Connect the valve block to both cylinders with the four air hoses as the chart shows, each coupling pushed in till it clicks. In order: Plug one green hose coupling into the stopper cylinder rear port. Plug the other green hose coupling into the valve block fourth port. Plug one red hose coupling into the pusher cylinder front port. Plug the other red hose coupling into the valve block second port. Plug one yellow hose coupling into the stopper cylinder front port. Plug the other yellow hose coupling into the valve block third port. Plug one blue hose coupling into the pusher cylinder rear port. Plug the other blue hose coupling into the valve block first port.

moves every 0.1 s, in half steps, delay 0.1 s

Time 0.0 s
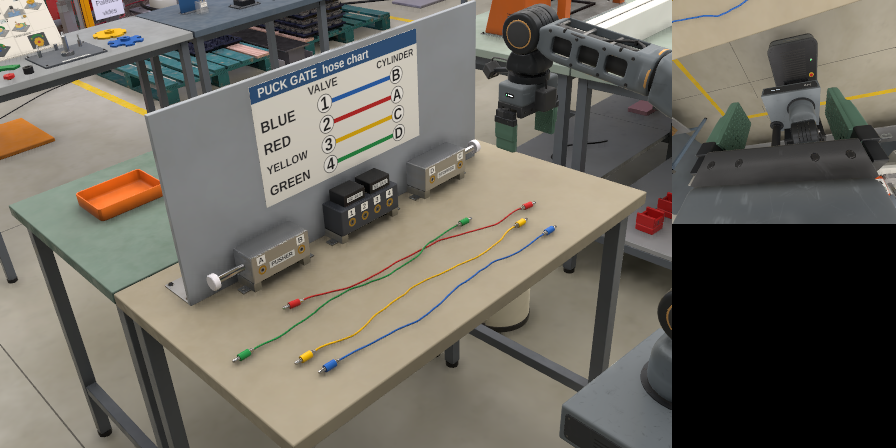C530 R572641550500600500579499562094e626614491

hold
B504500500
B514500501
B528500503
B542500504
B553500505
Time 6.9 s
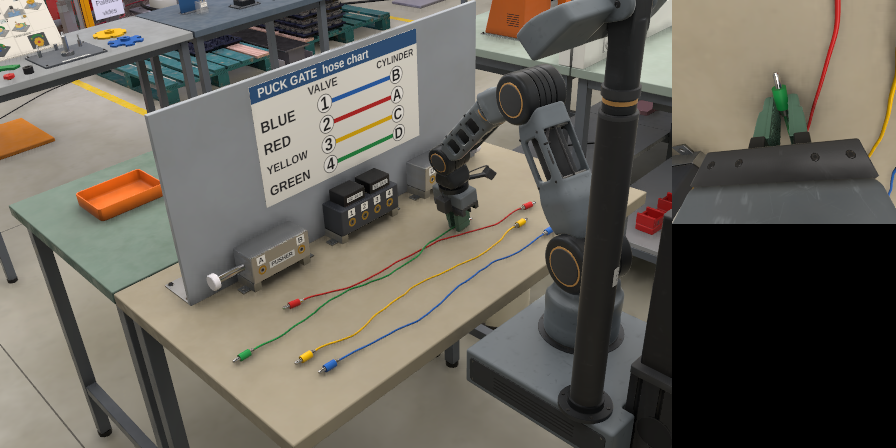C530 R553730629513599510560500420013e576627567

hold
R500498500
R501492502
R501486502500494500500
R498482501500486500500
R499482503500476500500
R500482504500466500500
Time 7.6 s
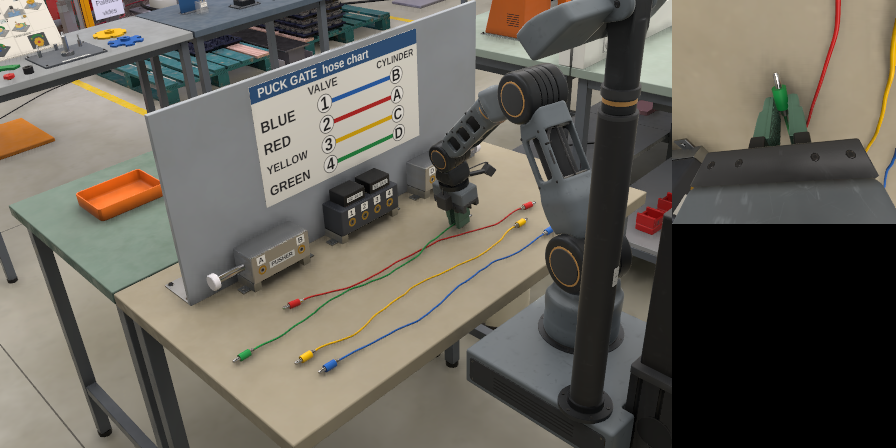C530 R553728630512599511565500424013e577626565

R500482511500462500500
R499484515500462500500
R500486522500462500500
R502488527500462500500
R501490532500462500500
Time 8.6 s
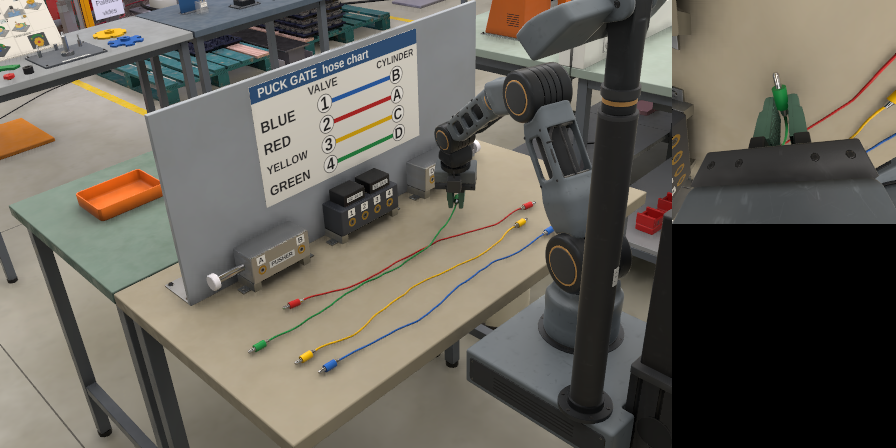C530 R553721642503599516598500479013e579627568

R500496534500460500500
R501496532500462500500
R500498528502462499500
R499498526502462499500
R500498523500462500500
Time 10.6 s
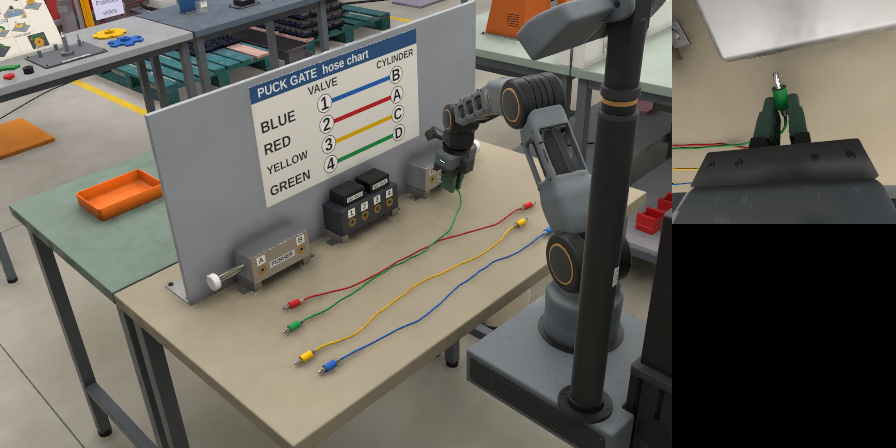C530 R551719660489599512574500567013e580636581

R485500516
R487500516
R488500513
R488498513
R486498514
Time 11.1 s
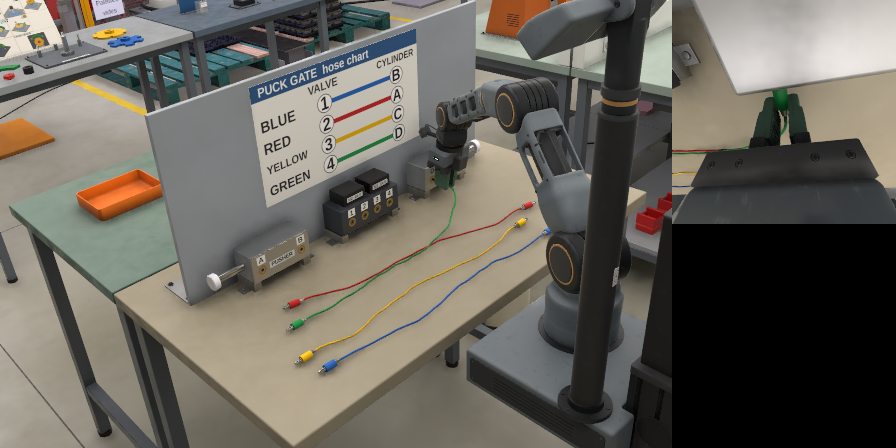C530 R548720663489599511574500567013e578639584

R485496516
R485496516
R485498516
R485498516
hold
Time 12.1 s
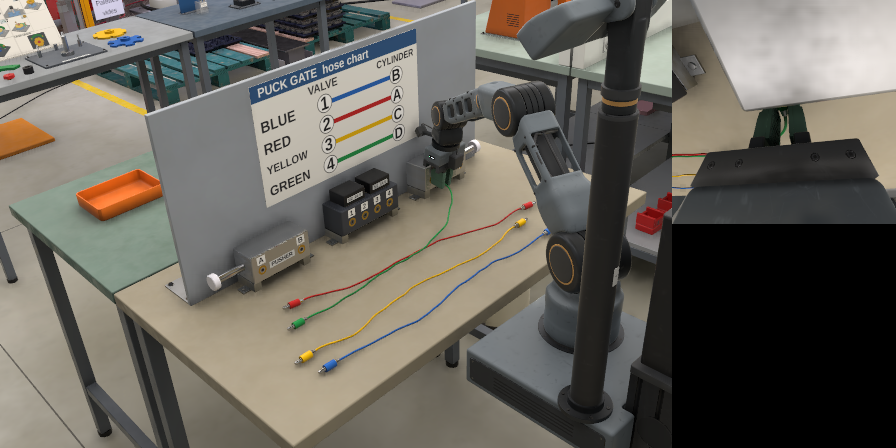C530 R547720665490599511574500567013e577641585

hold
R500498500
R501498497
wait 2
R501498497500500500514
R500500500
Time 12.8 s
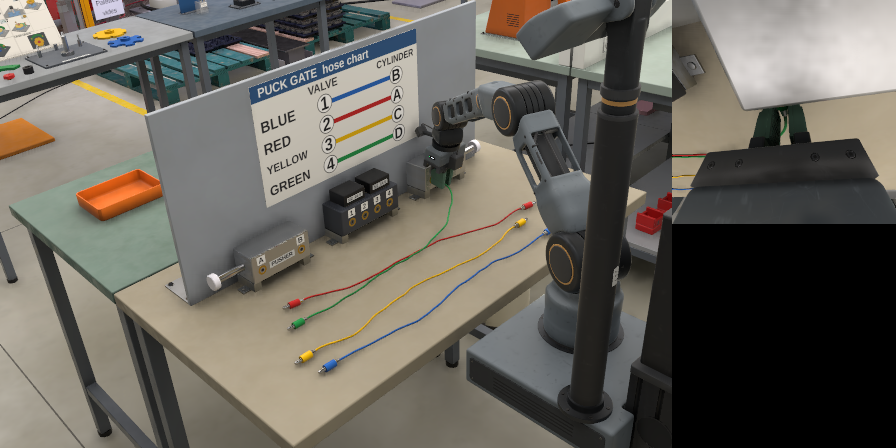C530 R547720665489599512574500567013e577641585

hold
hold
hold
hold
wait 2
R506482493
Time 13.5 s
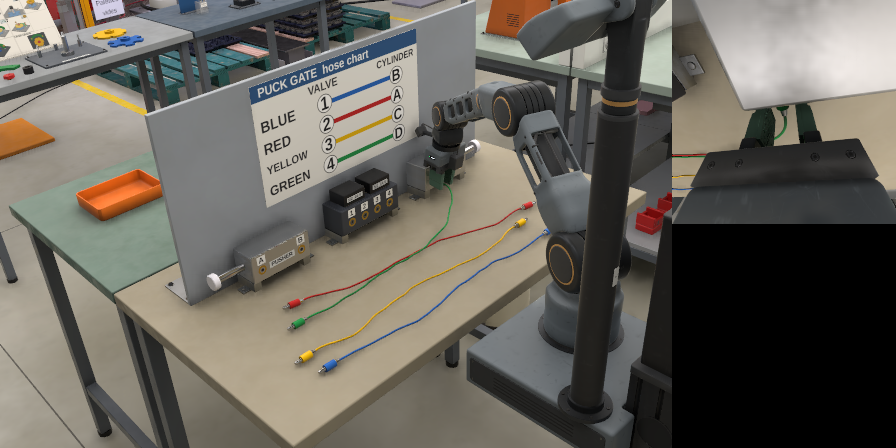C530 R547720665489599512574500567027e577641585

R510464486
R501452470500496500500
R486456452500492500500
R465466430500484500500
R451476414500476500500
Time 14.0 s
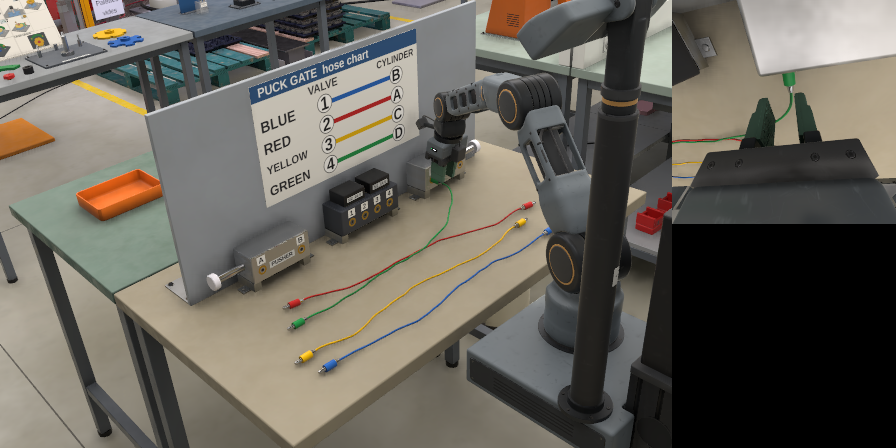C530 R546710658489599512571500570027e578632575

R438484408498470501500
R432490406498466501500
R431494406500466500500
R431498406500466500500
R431500406498466501500
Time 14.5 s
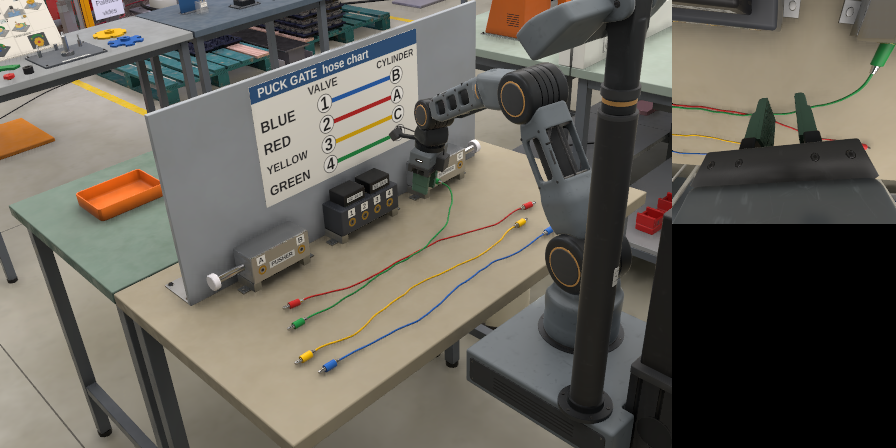C530 R531708636486599509552499586027e576625564

R429500409498466501500
R429500409500466500500
R429498407500466500500
R430500405498466501500
R431500406498466501500
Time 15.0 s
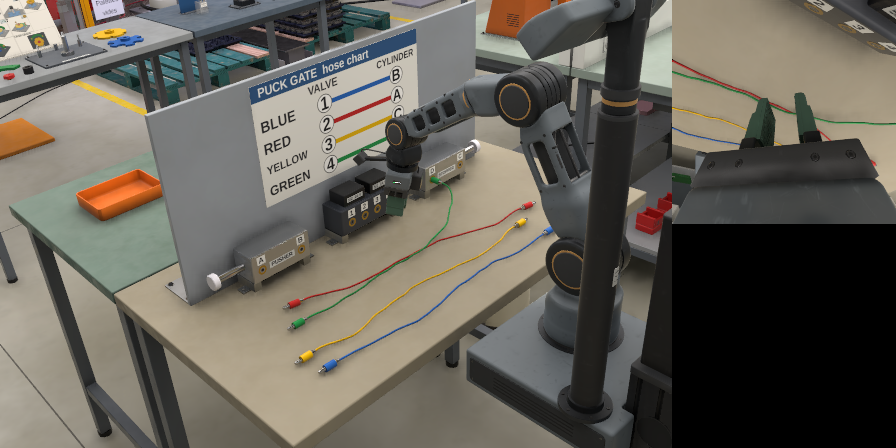C530 R513707612484599505523499597027e572622554

R431500406498464501500
R429500407500466500500
R429500407500466500500
R431500408498466501500
R431500408498466501500
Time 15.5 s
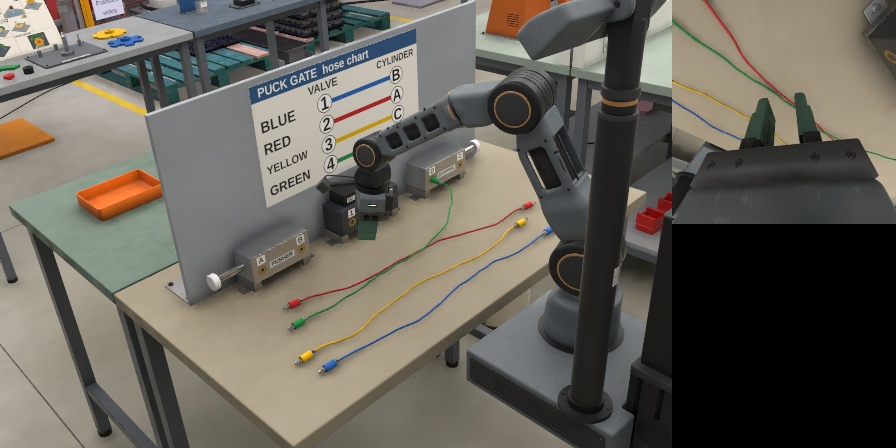C530 R495707587484599500492499600027e567622547

R431502406498466501500
R431504406498466501500
R431506408498466501500
R432512410500466500500
R435518413500466500500
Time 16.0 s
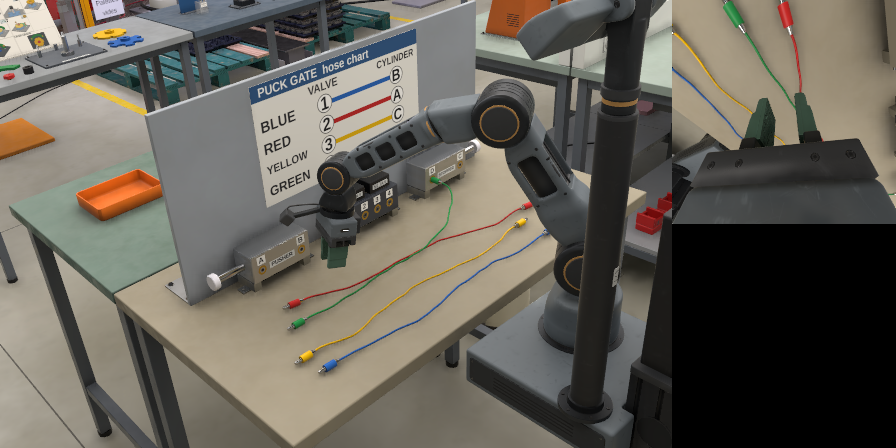C530 R477708563485599494462500592027e557625541

R448526430499466503500
R463530448499468503500
R477530468500474500500
R487524483500484500500
R495514493499492503500
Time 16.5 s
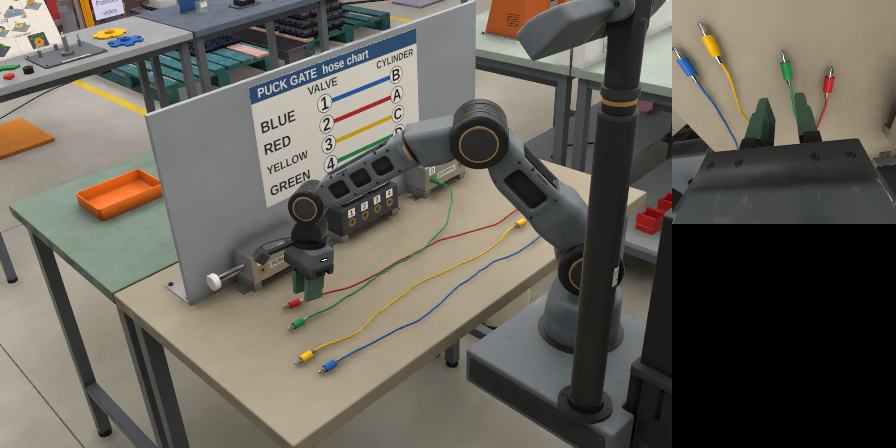C530 R464715546488599490436500577027e546633537

R500504500
R501498502500500500500
hold
hold
R498516505
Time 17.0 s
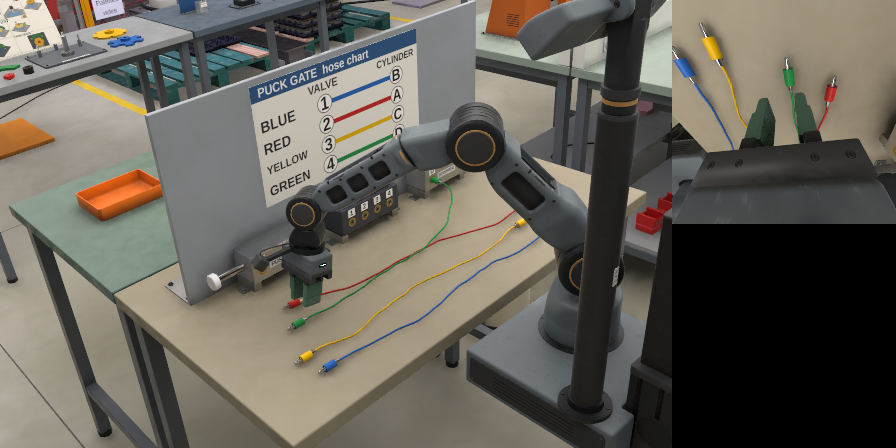C530 R464716545487599489434500576027e546633537

R495530508
R493544509
R494550507500502500500
R497548503
R499538503500502500500
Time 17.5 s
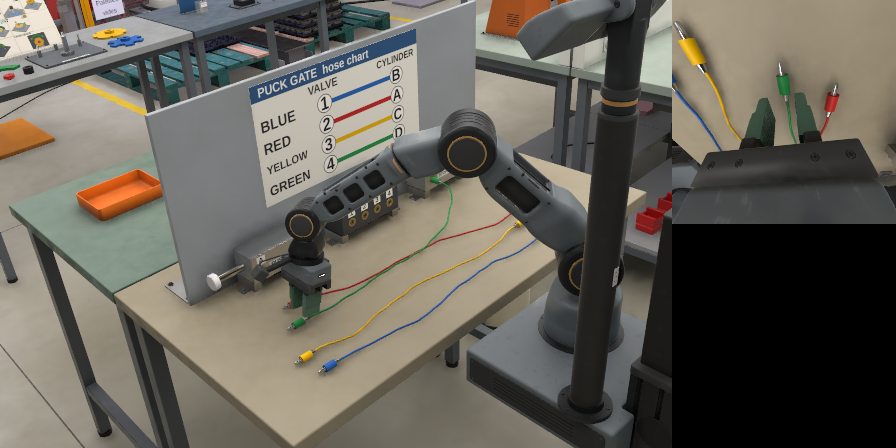C530 R462726547488599489435500576027e541637539

R500526500
R502518499
R500508500
hold
R500506500500500500472
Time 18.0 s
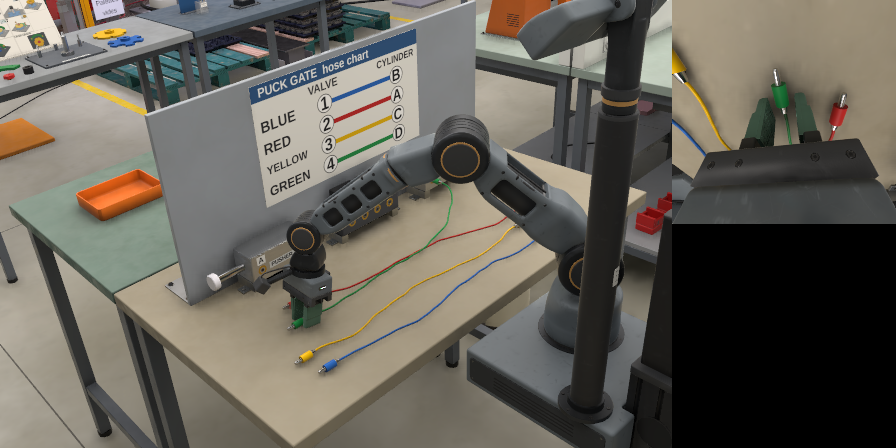C530 R462730547487599490436500576027e540638539

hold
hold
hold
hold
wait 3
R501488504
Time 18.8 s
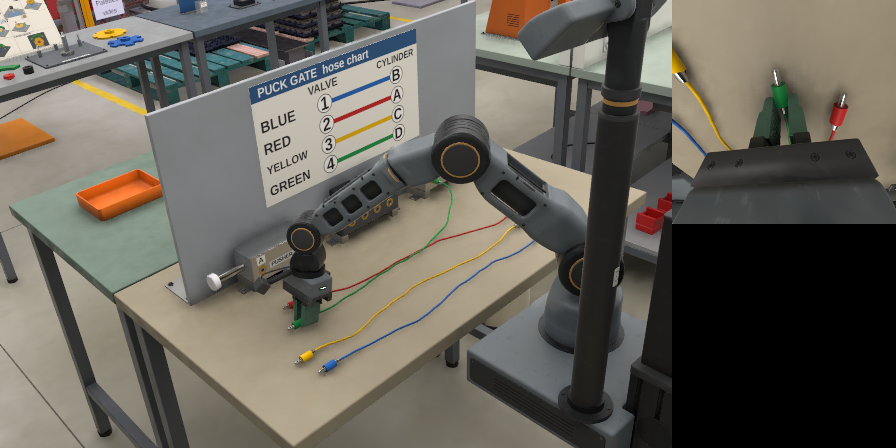C530 R462730547487599490436500576013e540639539

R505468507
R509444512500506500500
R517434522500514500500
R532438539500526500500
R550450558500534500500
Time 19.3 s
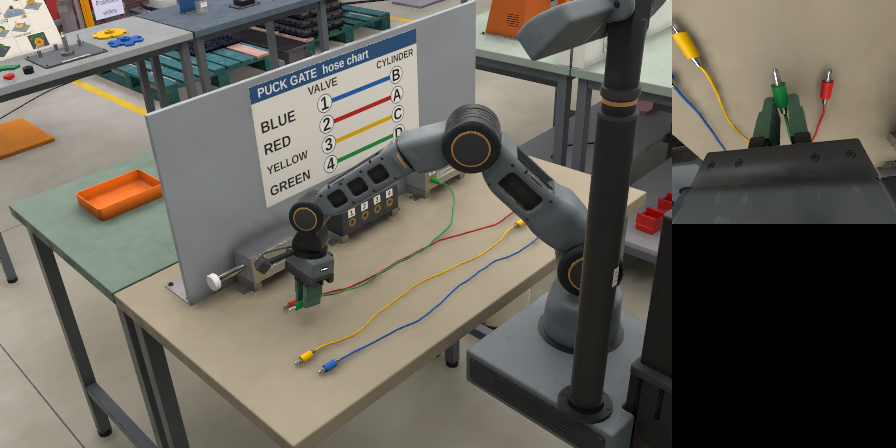C530 R465719551486599491441500581014e545634539

R561464571500538500500
R566476578499538498500
R569486581499538498500
R571492580500538500500
R571498580500540500500
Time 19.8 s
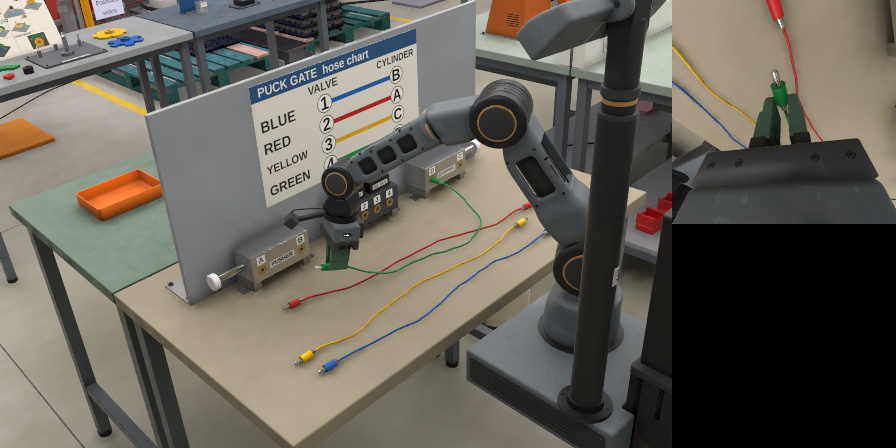C530 R482712570484599495472500596013e558625543

R571500580502540499500
R571502580501538497500
R571502582501538497500
R571502582500538500500
R571502582500540500500
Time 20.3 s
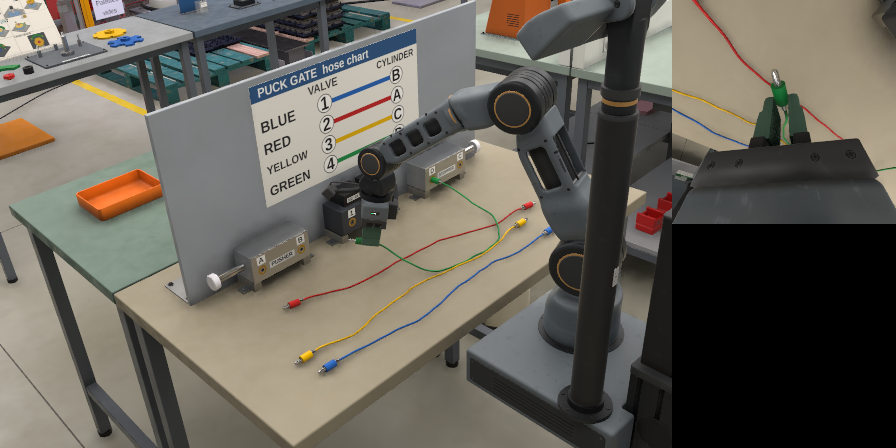C530 R500712591484599501507500600013e568622548

R569502581500540500500
R569504581502538499500
R567506582502538499500
R563508583499538498500
R555512584499538498500
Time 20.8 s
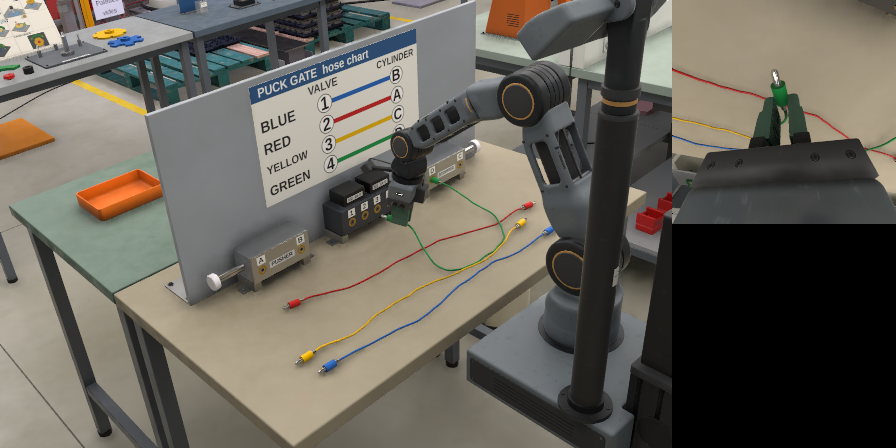C530 R518713612484599507541500591013e573621553

R545518579502540499500
R524522564502538499500
R503524548500536500500
R491522533500530500500
R488516519502520499500
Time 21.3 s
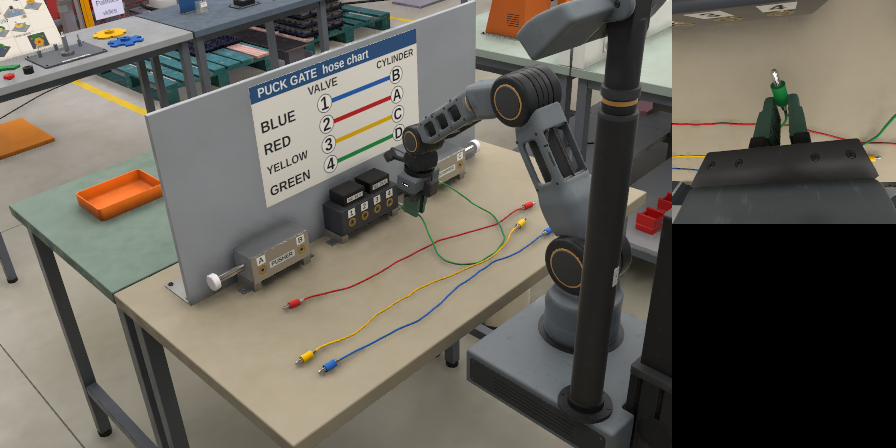C530 R525719630488599511571500570013e572627564

R492508507502510499500
hold
hold
hold
R504516494
R510532488
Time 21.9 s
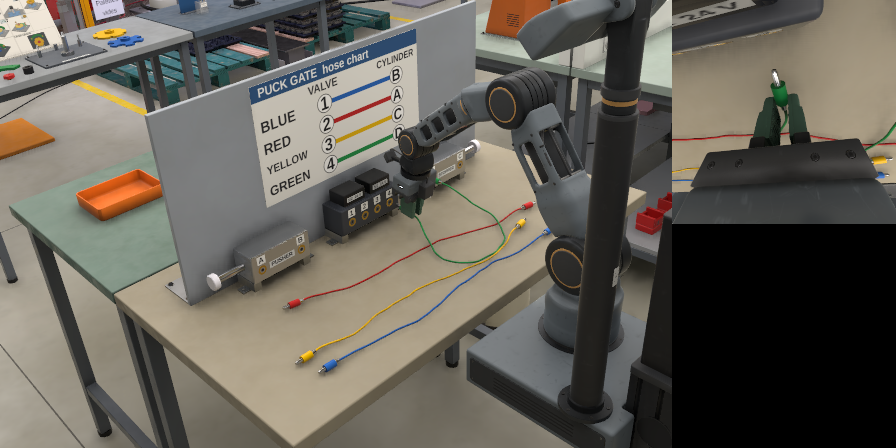C530 R524720631489599512574500567013e571628565

R510542488
R509540490
R505534496
R502522499500500500514
R500510500
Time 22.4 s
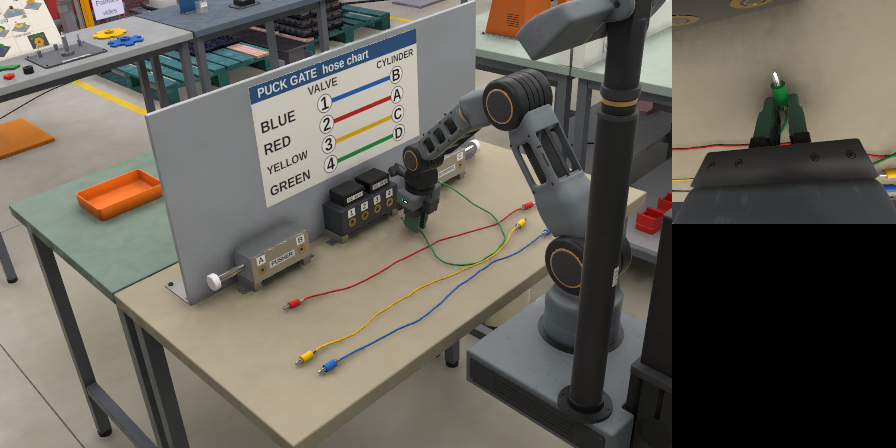C530 R526729628489599512574500567013e570629567

hold
R500502500
hold
hold
hold
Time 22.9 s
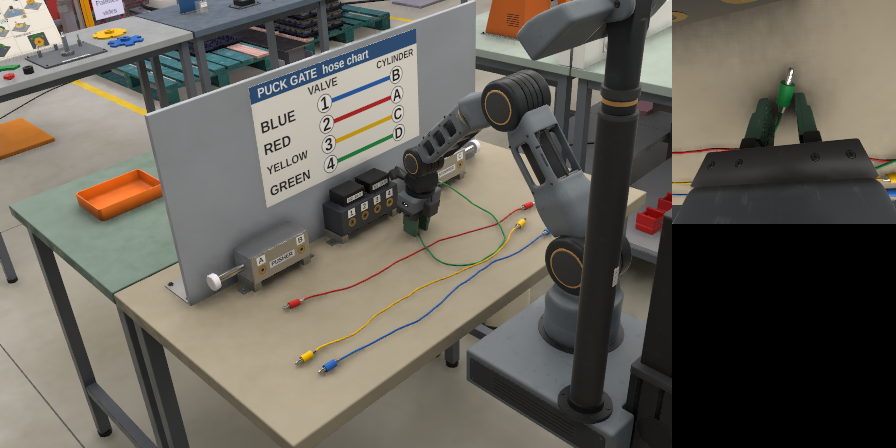C530 R526730628489599512574500567027e569630567

hold
hold
R498500501500506500500
R497500499500512500500
R497500499500520500500
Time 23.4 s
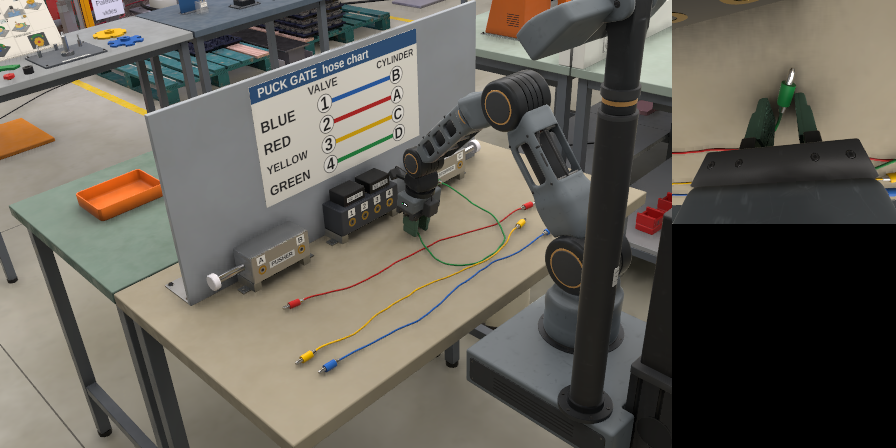C530 R526730628490599513576500565027e569630567

R497500499500526500500
R498502501500530500500
R498502501500530500500
R501502502500530500500
R500504500500530500500
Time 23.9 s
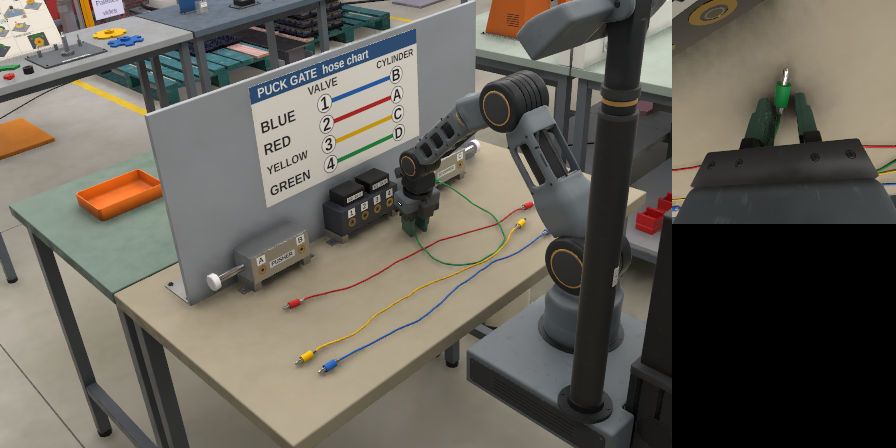C530 R526730628493599515588500547028e568630567

R502504499500524500500
R499504498500516500473
hold
hold
hold
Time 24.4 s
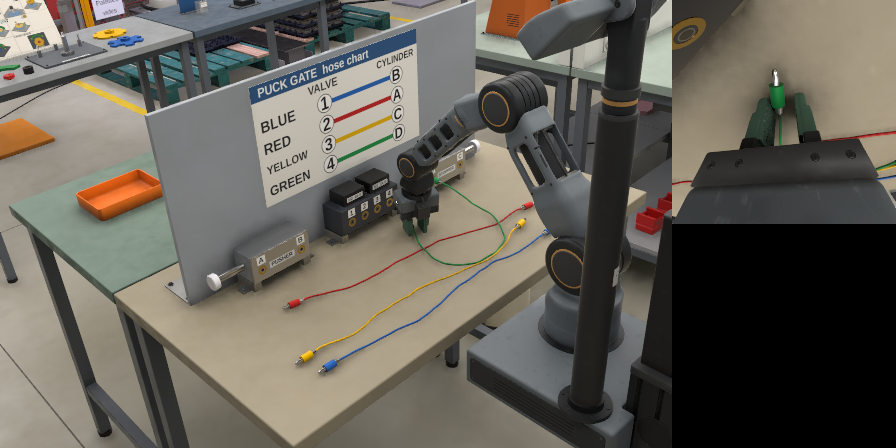C530 R526730629495599516595499531026e567630567

hold
hold
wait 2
R503496501
R501488502
R501474502501494502500
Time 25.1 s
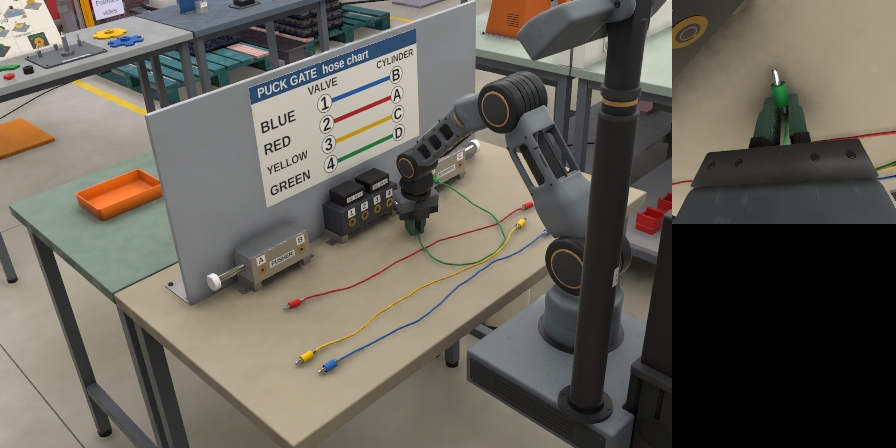C530 R526730628495599516595499531013e568630567

R498468501501484502500
R497466503500472500500
R494468507500464500500
R495474508500462500500
R493482511500462500500
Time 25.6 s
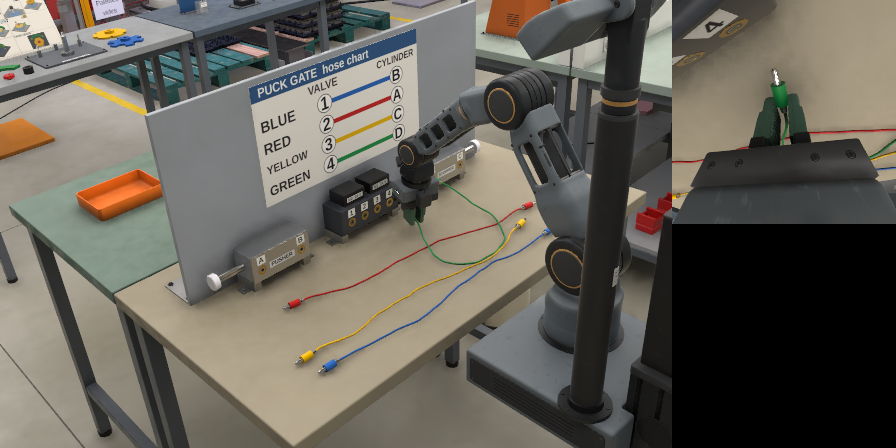C530 R525723629492599515588500547013e570628564

R493488511500468500500
R496494508500478500500
hold
hold
R498500501
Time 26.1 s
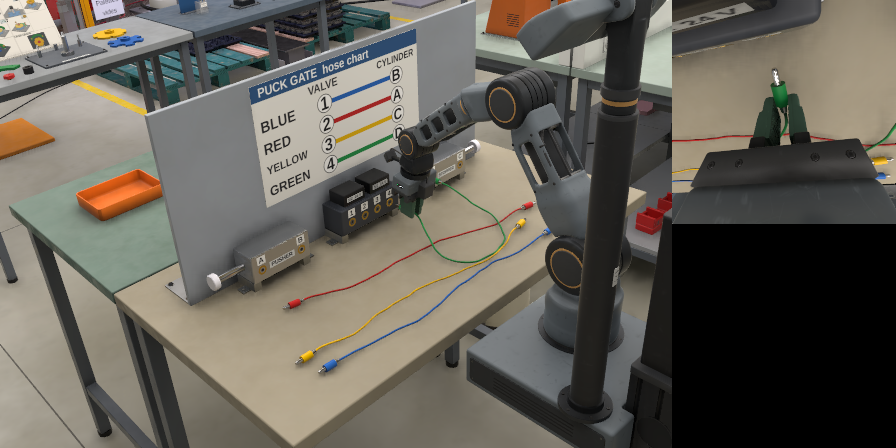C530 R524720631489599513575500567013e571628565

hold
hold
R496500508
R492500514
R487500518
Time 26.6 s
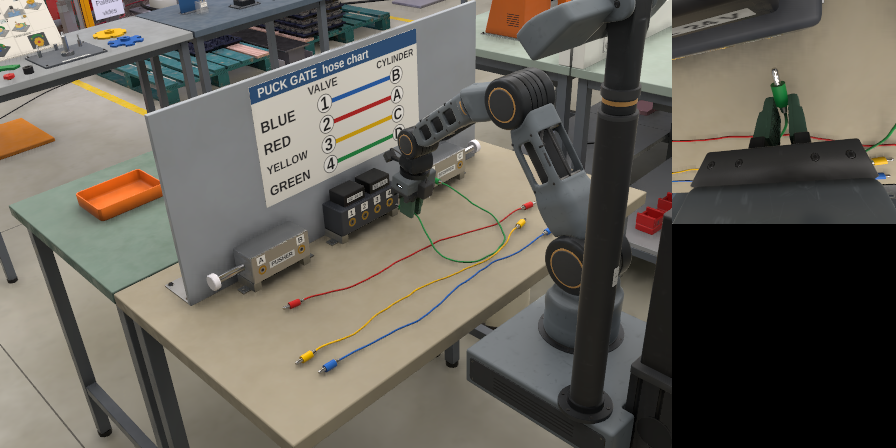C530 R524720632489599513575500567013e570628566

R486500518
R487500516
R487500516
R488498513
R488498513
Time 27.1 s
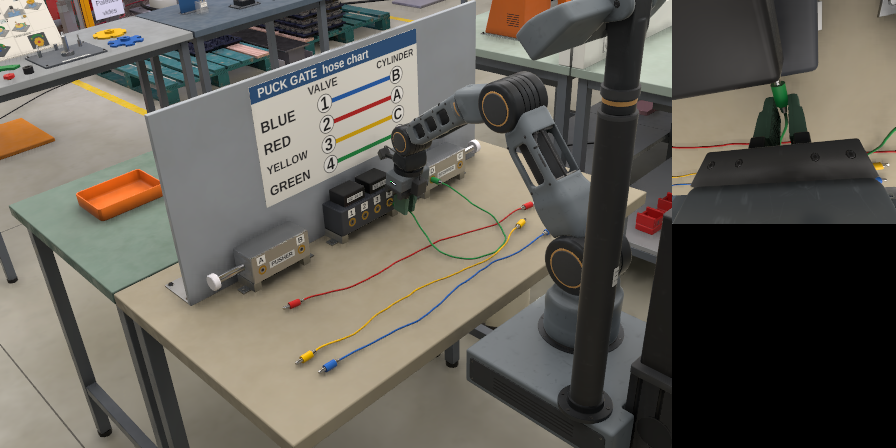C530 R520720636489599513575500567013e568631569

R487496516
R485496516
R485498516
R484498519
R484498519
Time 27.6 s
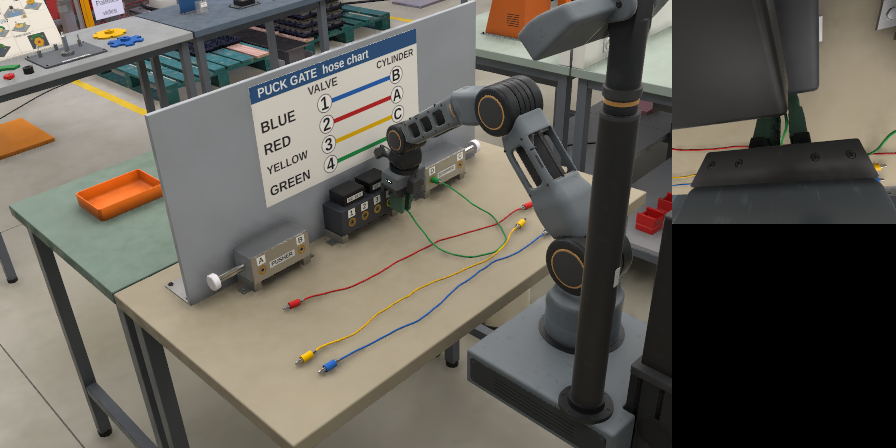C530 R519720638490599511575500566013e566633571

R490498512
R493498509
R498500505
R497500503
hold
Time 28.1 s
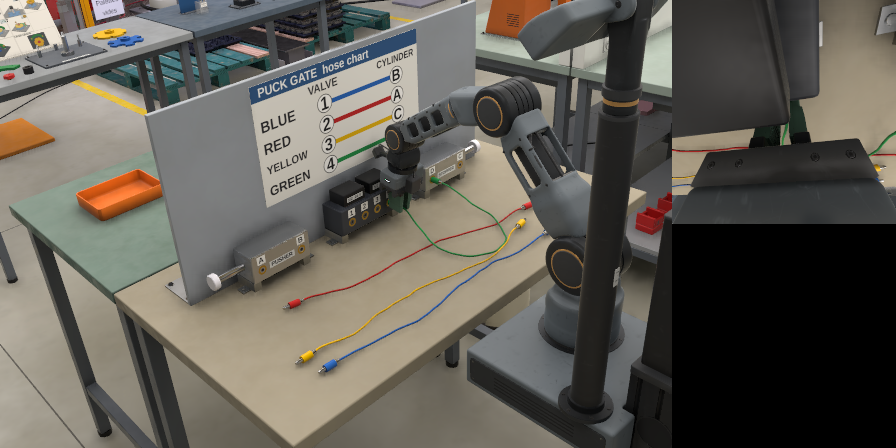C530 R518720639490599511575500566013e566634571

hold
R500498500
R501498497
R503498497
hold
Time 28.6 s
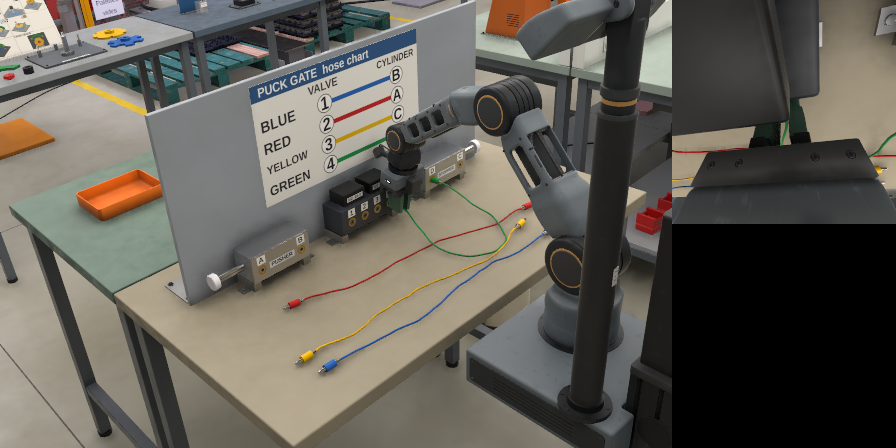C530 R518720639489599513575500566013e566633571

hold
R502498499500500500514
R500498500
hold
hold
hold
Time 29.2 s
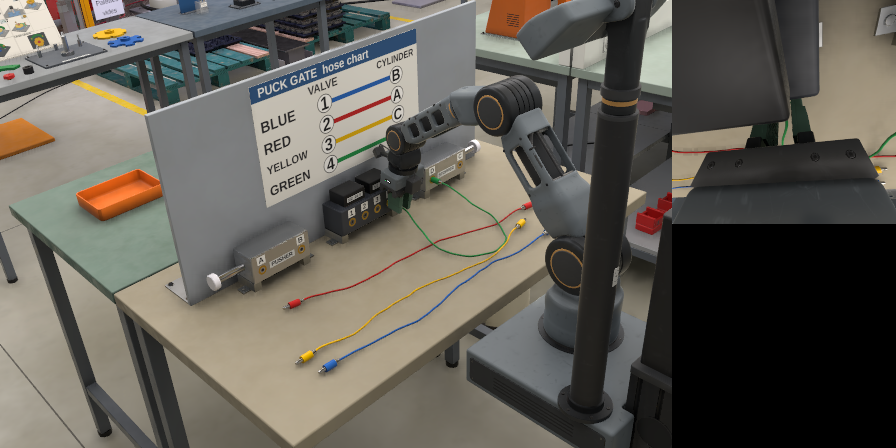C530 R518720639489599513575500566023e566633571

hold
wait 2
R504486494
R508468488500498500500
R504458477500496500500
R493458464500492500500
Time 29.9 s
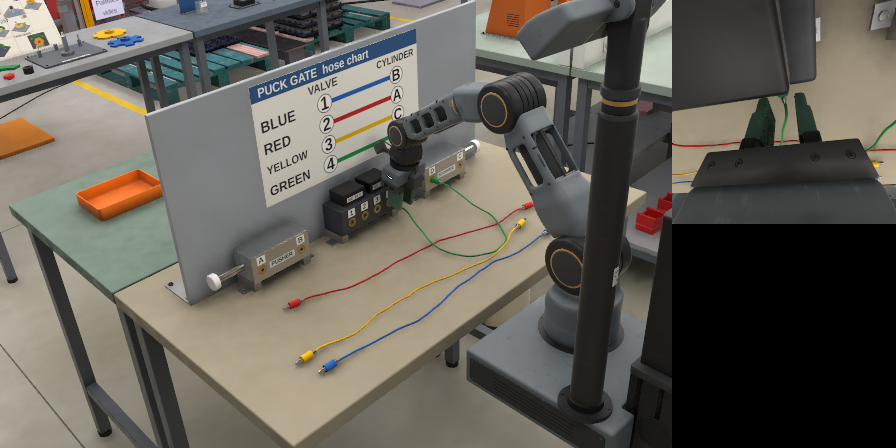C530 R519715637489599513574500567027e568631569

R473466446500480500500
R454472430500470500500
R441482422497464499500
R435488418497460499500
R433494418500460500500
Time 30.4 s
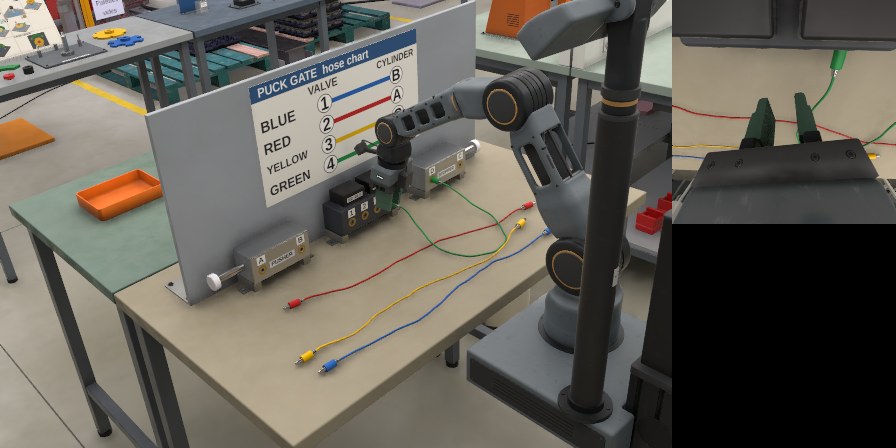C530 R507708618486599509553500584027e567626558

R433496418501460502500
R431498419500460500500
R432500421498460501500
R429502420498458501500
R430502422500460500500
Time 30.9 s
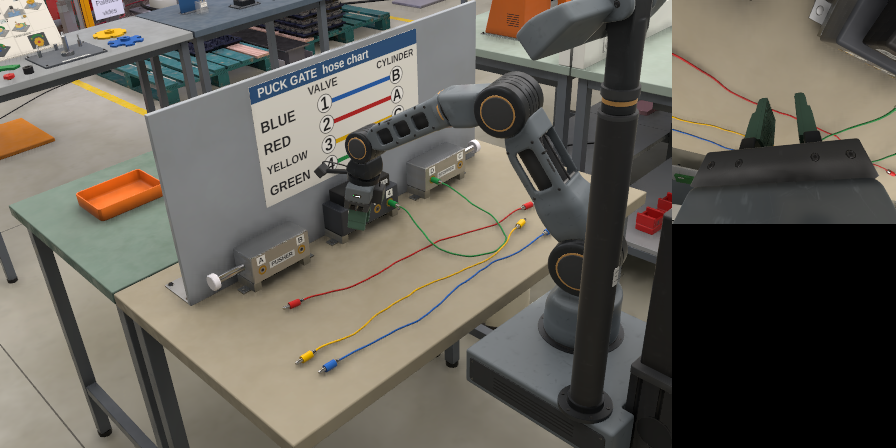C530 R491707599484599504523500597027e563626553

R432500421500460500500
R431502419498460501500
R432506421498460501500
R434510420500460500500
R437512423501460502500
